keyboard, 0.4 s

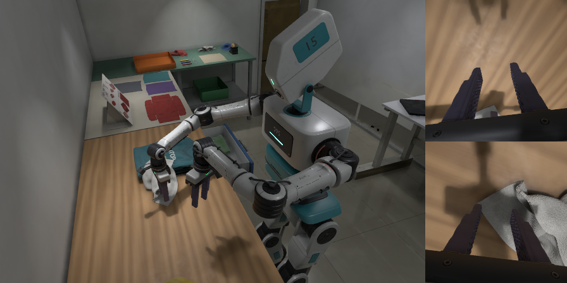R -274 974 1009, 0 100 0, -47 0 88, 47. L -87 819 815, -13 99 1, -60 -7 -79, 46. Base. Camera 1822, -2 56 83, 100 4 0

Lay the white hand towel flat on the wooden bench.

R> a1 f18 w5 e2
